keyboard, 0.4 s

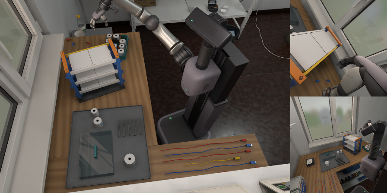R -275 805 1033, 0 100 0, -91 1 -42, 67, tips 13 -1 104, 20 79 105, 6 79 105, -8 34 55. Base. Camera 1207, 0 84 54, 100 0 0

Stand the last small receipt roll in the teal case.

> a13 r4 s95 e5
